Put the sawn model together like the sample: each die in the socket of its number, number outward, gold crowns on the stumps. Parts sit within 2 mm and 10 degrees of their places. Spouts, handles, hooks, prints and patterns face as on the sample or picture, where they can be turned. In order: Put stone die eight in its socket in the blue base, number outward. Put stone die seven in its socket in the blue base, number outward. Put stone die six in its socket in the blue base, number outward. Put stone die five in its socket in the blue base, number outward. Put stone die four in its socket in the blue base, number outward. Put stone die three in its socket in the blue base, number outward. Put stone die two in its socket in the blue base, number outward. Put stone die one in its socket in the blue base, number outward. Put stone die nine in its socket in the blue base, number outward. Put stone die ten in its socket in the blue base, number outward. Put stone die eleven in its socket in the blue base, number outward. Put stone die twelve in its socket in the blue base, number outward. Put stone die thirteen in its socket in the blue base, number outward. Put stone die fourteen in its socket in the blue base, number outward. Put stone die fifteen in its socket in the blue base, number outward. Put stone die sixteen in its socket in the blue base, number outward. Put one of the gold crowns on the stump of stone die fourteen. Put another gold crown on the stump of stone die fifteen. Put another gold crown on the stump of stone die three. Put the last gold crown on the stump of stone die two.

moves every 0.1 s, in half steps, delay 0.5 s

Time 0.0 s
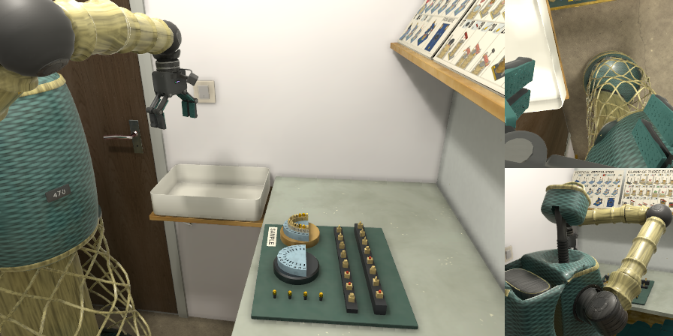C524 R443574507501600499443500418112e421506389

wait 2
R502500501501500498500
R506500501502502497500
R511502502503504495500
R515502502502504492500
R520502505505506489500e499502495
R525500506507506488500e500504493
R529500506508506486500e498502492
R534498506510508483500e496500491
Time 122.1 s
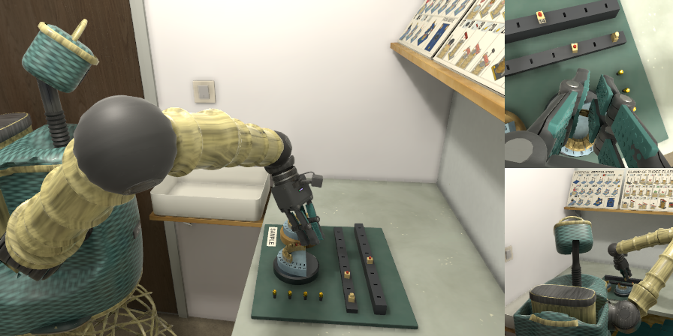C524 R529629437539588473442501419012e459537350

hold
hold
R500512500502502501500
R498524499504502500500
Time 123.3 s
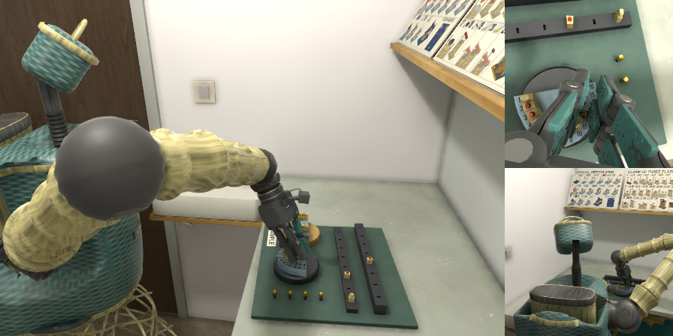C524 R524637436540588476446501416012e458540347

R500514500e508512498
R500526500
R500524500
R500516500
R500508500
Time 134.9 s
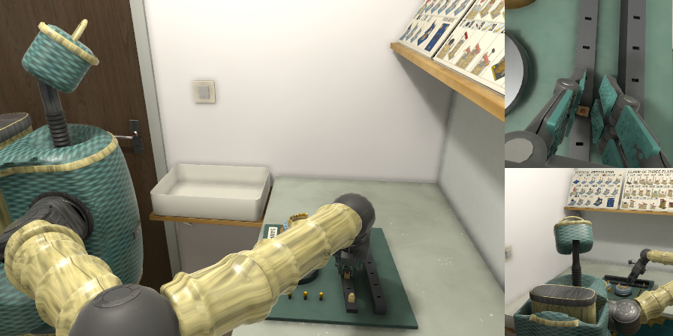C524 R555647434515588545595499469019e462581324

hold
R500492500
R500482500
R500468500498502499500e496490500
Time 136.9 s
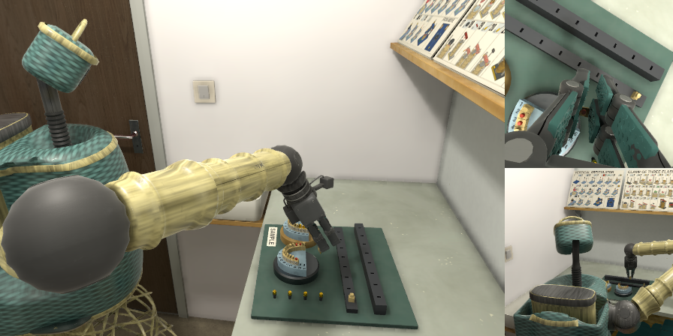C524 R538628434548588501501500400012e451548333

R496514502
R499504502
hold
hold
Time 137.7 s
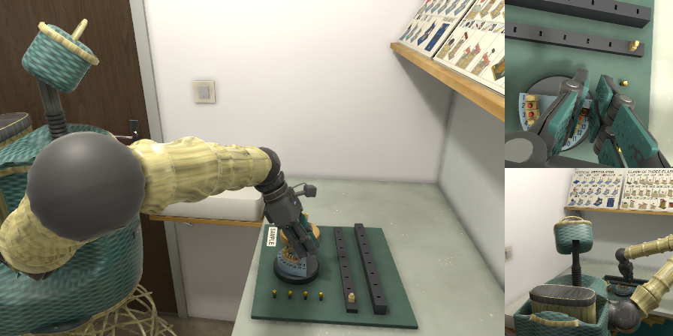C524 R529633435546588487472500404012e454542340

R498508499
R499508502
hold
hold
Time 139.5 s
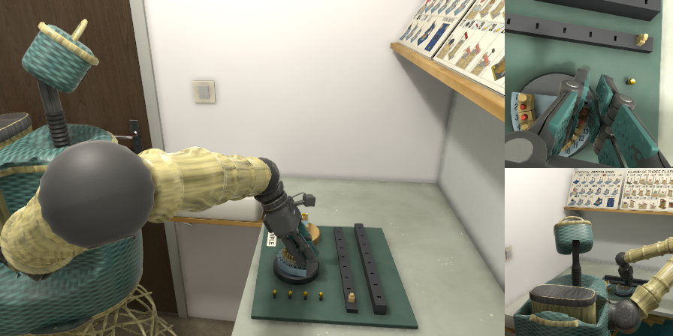C524 R529639435546588487473500404012e456545340

R500486500
R502476501
R503468499
R512466491499486502500
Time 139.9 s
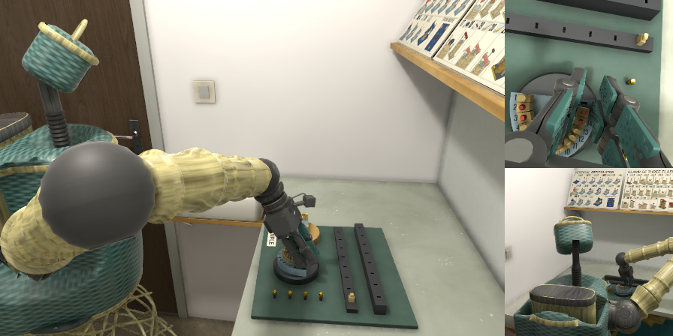C524 R529640435546588487472500404019e456545340

R532468475499466502500e470528449
R544478466502448501500
R544492466502438501500
R540498473500432500500e470562435
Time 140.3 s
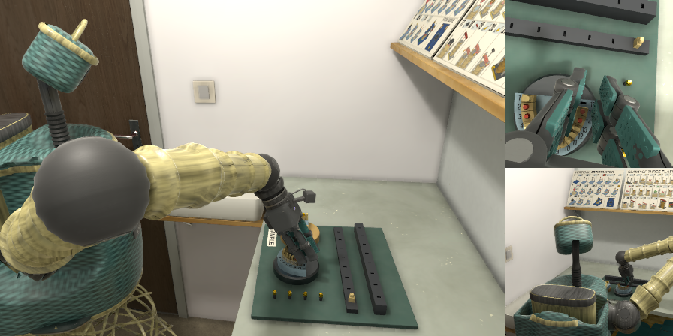C524 R529635435546588487473500404019e454543340

R532498478501430498500e476564443
R530500478501430498500e481560454
R527502479500434500500e490556463
R526502481500434500500e498554473
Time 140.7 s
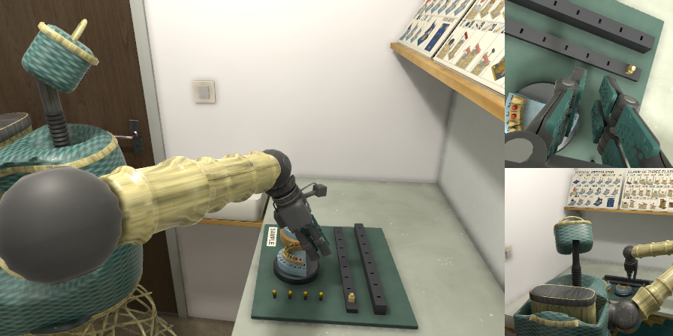C524 R537630428547588503507500400019e447551328

R527506479500434500500e507552481
R527510474501434498500e513552487
R527520474501434498500e519548493
R525534475499438497500e526548499
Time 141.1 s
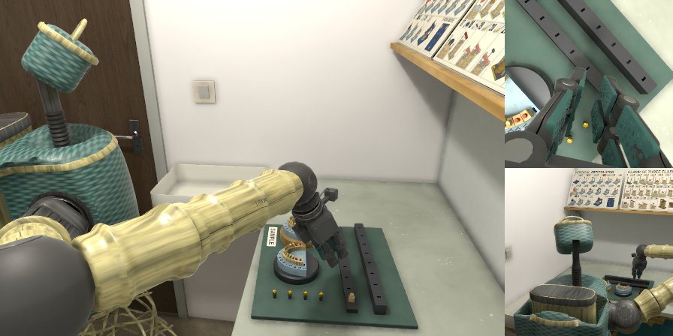C524 R544631423539588525554500416019e444564318

R519548481499450497500e527544502
R511556490500470500500e521532504
R505550496500486500500e512522500
R500536500e505516499
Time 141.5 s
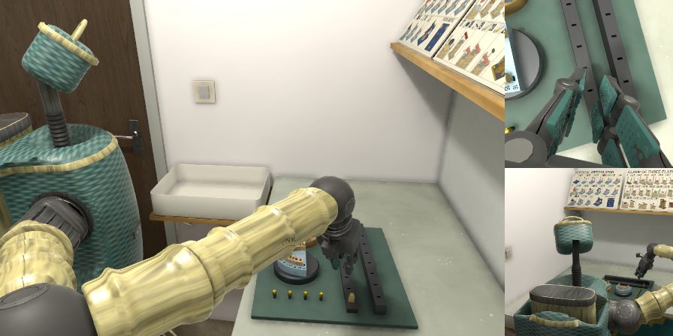C524 R550633417523588541587500451019e446575315

R499522502
hold
hold
hold
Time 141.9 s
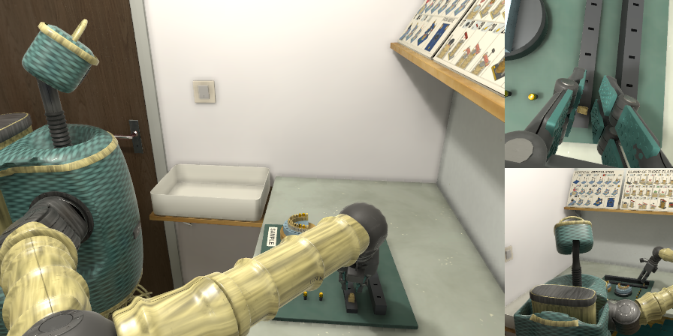C524 R553644414512588545597500475019e451582315

R499500502500500500481
R500502500
R500502500
hold
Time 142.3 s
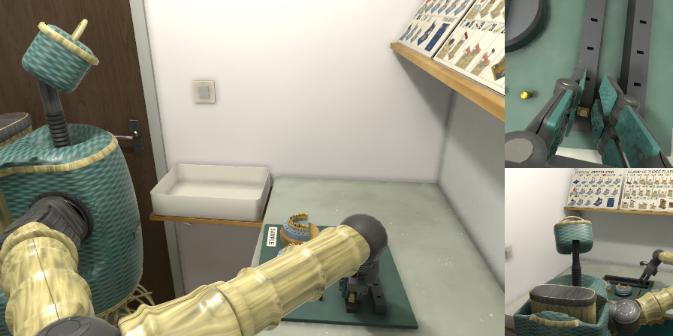C524 R553647414512588545597499475019e451583315

hold
R499492502
R499482502
R499466502498504499500
R498454503498510499500
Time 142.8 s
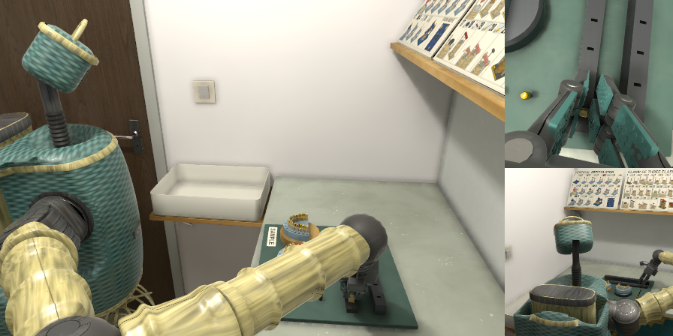C524 R553647414512588545597499475012e451583315

R492442509500530500500
R487436518500550500500e473456498
R481446524500562500500e474452501
R476464528500564500500e479448508
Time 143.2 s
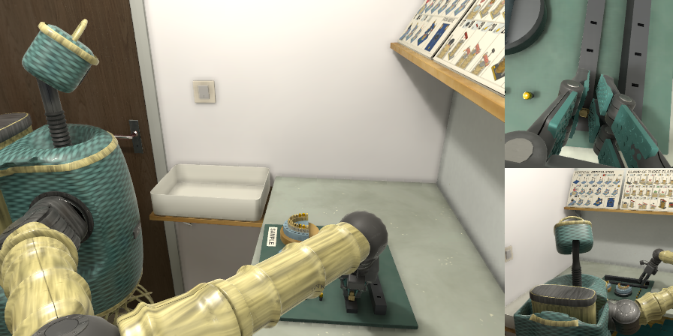C524 R553644414513588545597499474012e450582315

R476478528500566500500e484444514
R473486528500566500500e493440524
R472492527500566500500e502440532
R470498526499566502500e508438540
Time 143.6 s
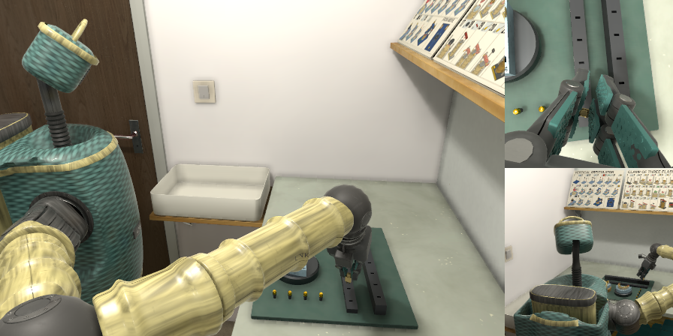C524 R550631418527588539583499445012e445573315

R467500527499566502500e515436549
R464500532500566500500e522436556
R460500534500564500500e527436563
R460508534500552500500e526448561
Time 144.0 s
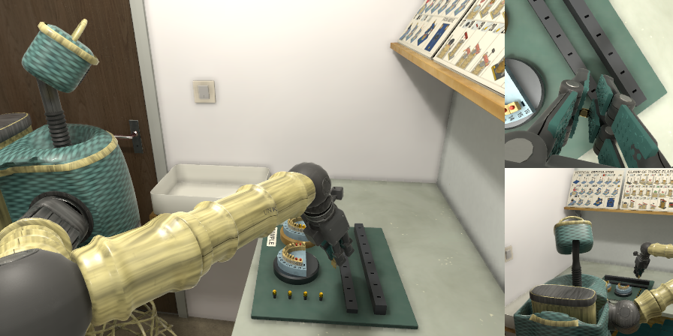C524 R545628423542588522548499412012e443560319

R465518530500536500500e525466551
R479522520500520500500
R490522508502508501500
R498516503
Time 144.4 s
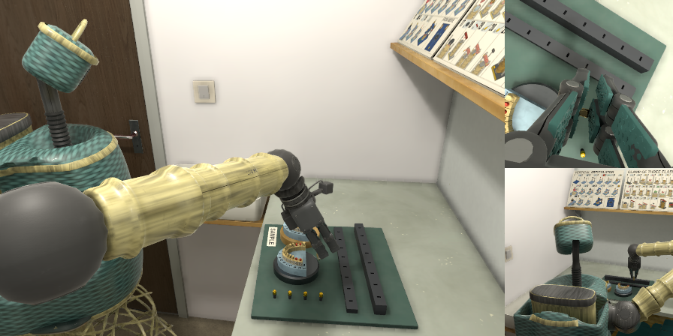C524 R537628430548588500501500400012e448547331

hold
R499500502
hold
hold
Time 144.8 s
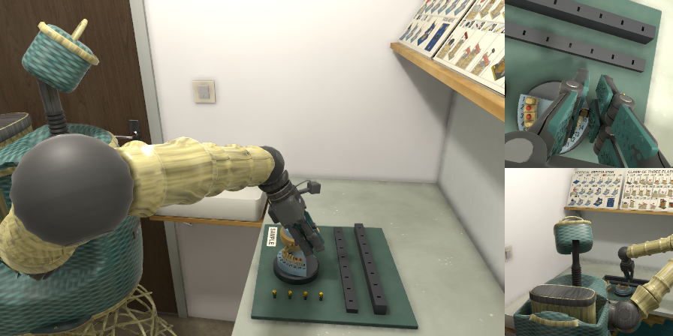C524 R532632434547588492484500401012e452542338

R500510500498500499500
R499520502
R499520502499500497500
R500512500
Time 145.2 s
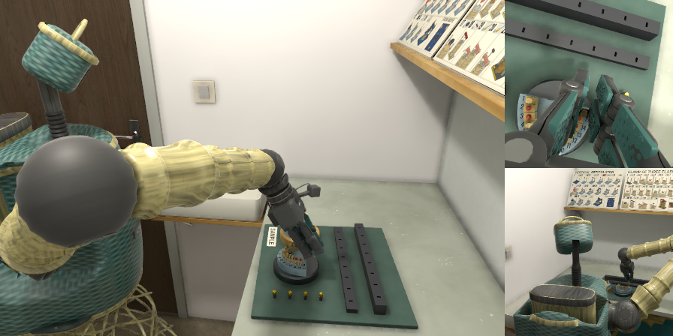C524 R532633435547588492484500401012e452543338

R498508499
R500508500
hold
R500502500
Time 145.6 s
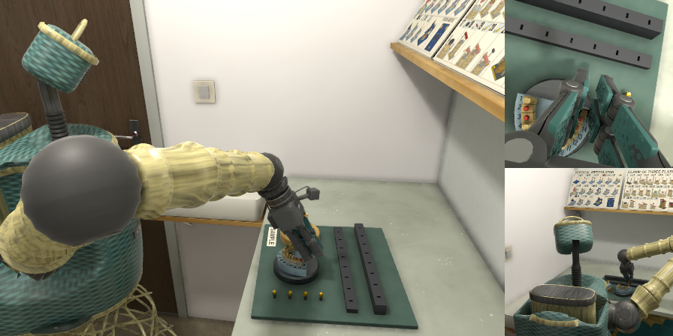C524 R532636435548587492484500401012e453543339

hold
hold
R499512502e507510500
R499520502
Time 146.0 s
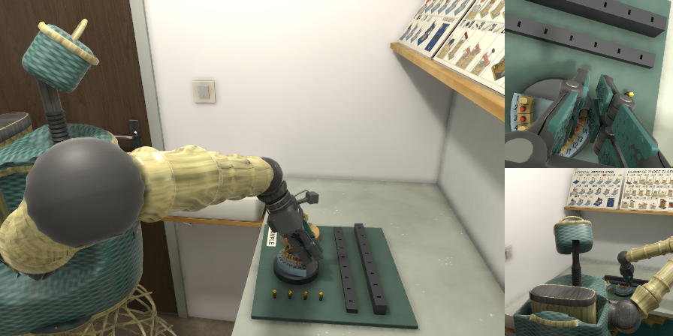C524 R532638434548587492484500401012e454543339

R500518500
R500510500
R500506500
R500502500
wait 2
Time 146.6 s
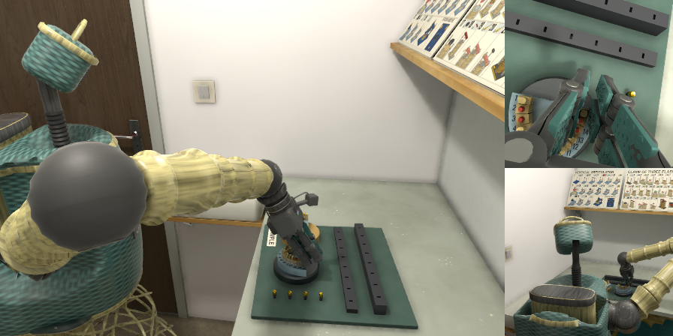C524 R532639435549587492484500401012e455545339

R500502500500500500510
R500502500500500500507
hold
hold
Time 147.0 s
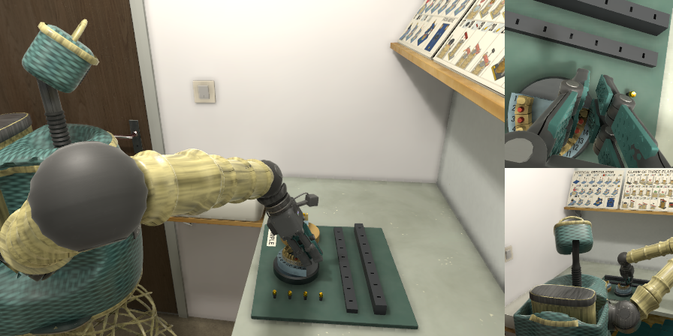C524 R532639435549587492484500401012e454544339

R499494502
R499486502
R500474500
R498464496
R484464476499506502500e470494480
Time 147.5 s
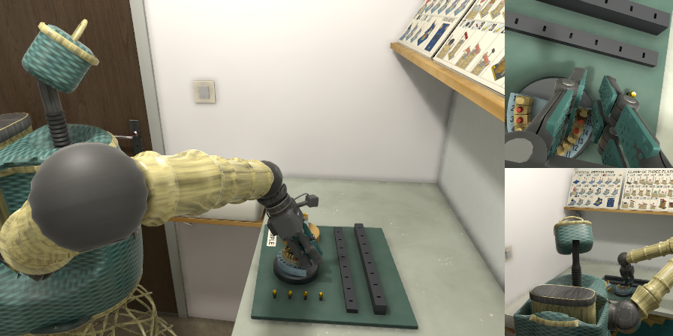C524 R532640434548587492484500401019e455545339

R462472444499518502500e452502456
R451498426502526501500e449510450
R452534429502530501500e467518459
R469560451499526502500e495522478
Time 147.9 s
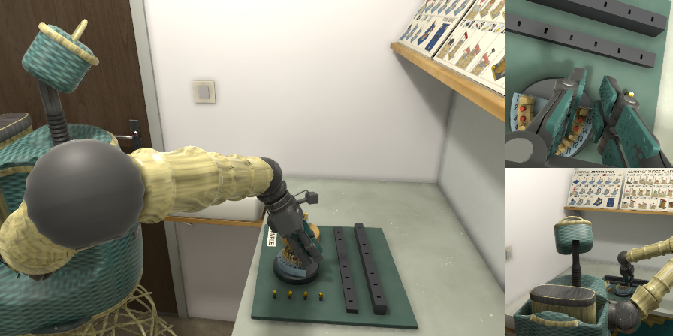C524 R532636434549587492484500401019e452543338

R485570475499518502500e516522496
R494558491499508502500e523516505
R497540498e519510507
R497522501e511506505
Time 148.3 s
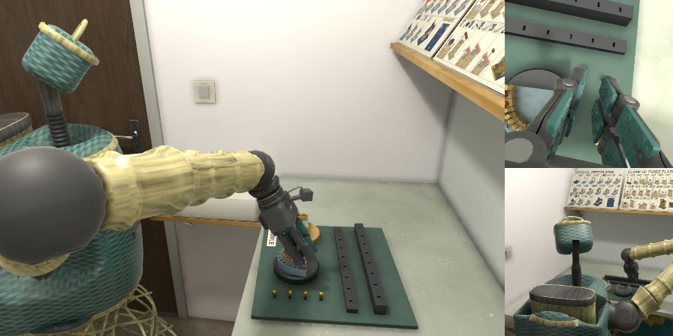C524 R524633422546587486470501405019e443545329

R499508502e504504500
hold
hold
R500502500500502500481
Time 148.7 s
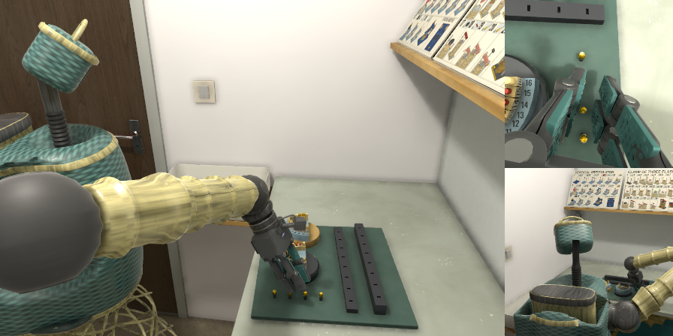C524 R521646417544588481460500408019e446549329

hold
R500502500
hold
hold
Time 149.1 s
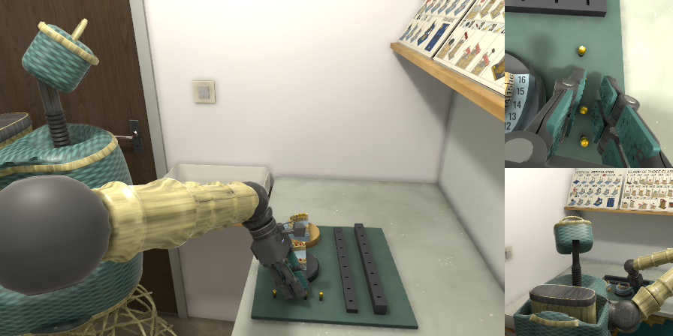C524 R520648417544588481460500408019e447549329

R499492502
R499478502
R501454505
R504434512
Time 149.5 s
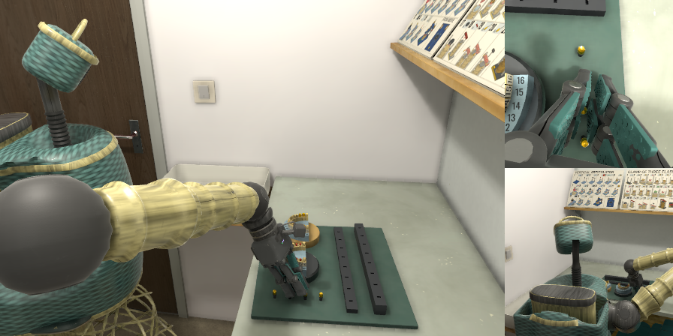C524 R520648417544588481459500409008e447549329

R513428541e501464529
R521436566e526460553
R525466578e543464568
R523494570e546476563
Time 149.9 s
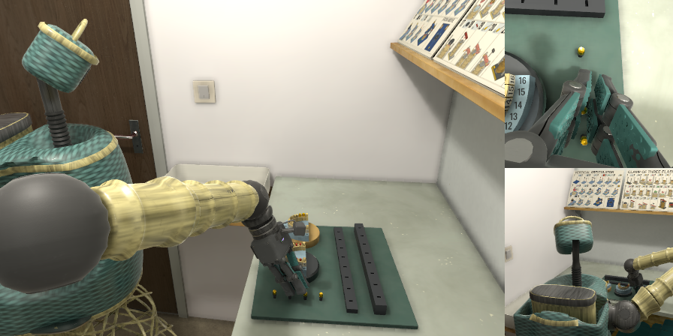C524 R520645417543588481459500409008e445547329

R513514543
R506518520
R501512505
R501504503
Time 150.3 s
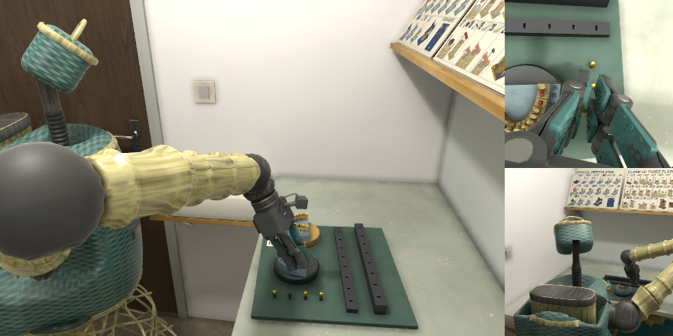C524 R524631427544588481459500409008e449539339

hold
hold
R500506500
R500512500
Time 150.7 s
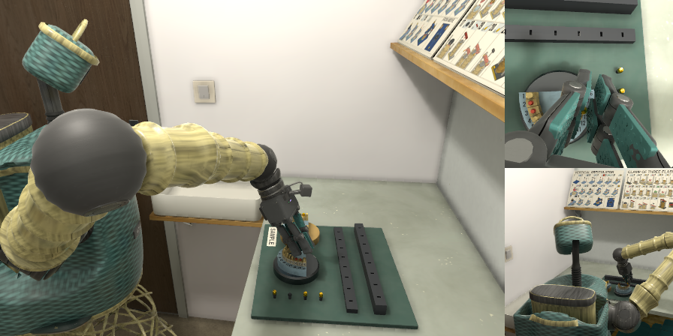C524 R526634435544588481459500409008e454538345

R499514502
R499512502
R500512500
R500512500500498500500
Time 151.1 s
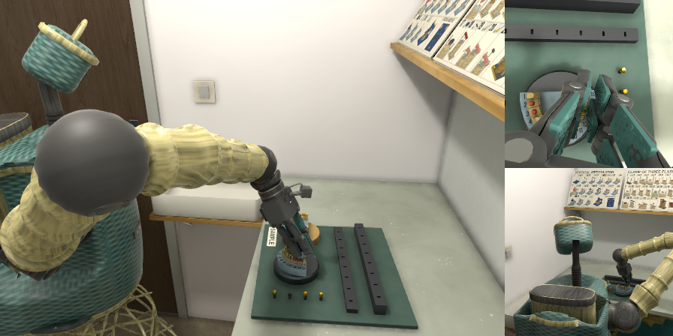C524 R526634435544588481459500409008e455538345

R500512500
hold
R500504500
R500500500
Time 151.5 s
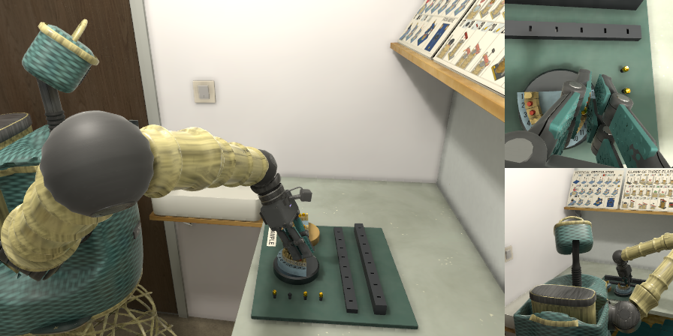C524 R526636436544588481459500409008e456538346

hold
hold
R500500500498500499511
hold
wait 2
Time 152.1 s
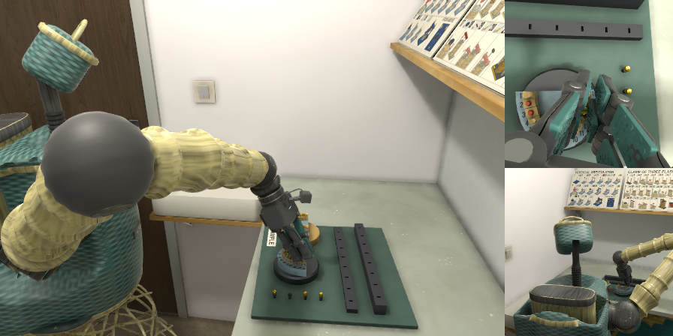C524 R526637435544588481460500408008e456538346

R500494500
R499486502e497502493
R498478499
R501470494
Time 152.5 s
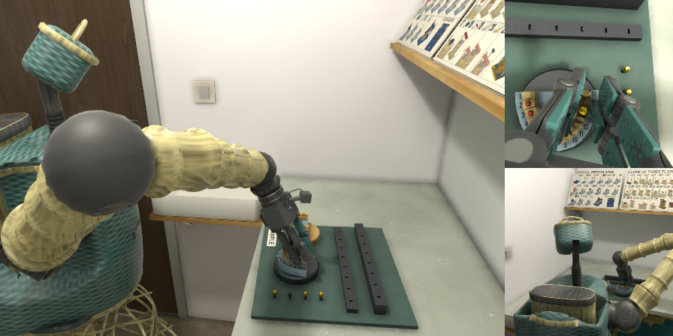C524 R526637435544588481460500408019e456538346

R505472473502498501500
R511482436502492501500e455526435
R514510415500486500500e454546418
R514544419500484500500e466556428
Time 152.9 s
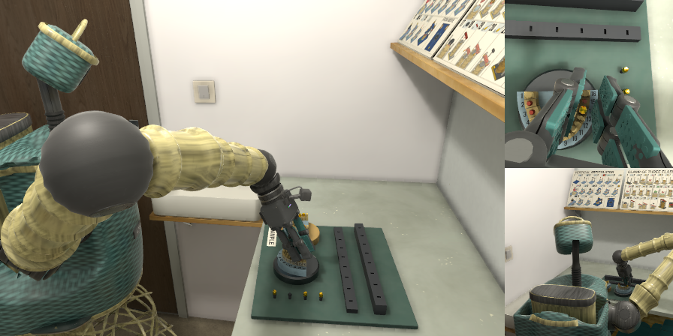C524 R526635435544588481460500408019e455538345

R510564450500486500500e487550452
R504566479500490500500e505538477
R500554496e515524495
R500536500e514516499
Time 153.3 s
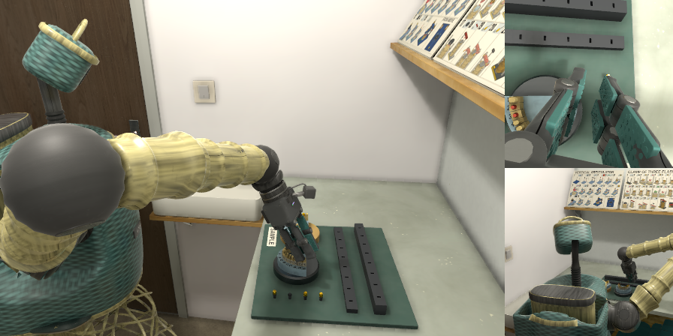C524 R528632423545588484465500406019e446543333

R500520500
hold
hold
hold
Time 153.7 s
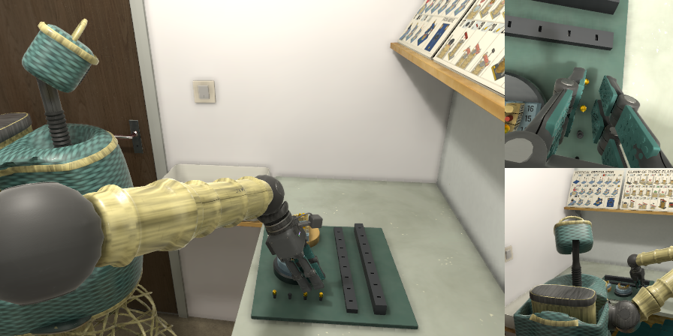C524 R530645416546588487473500404019e446551327

R499502502500500500481
hold
hold
R502500501
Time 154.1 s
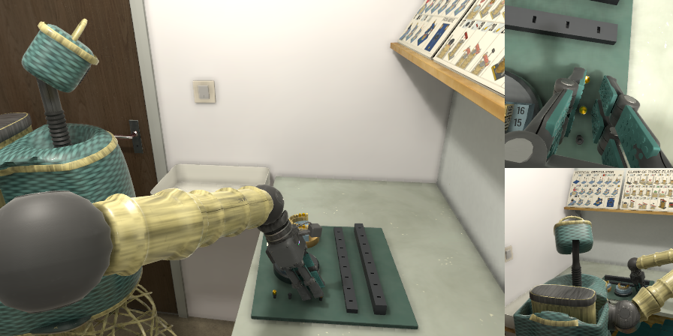C524 R530648416546588487472500404019e447552327

hold
hold
R500490500
R499478502
R500456504
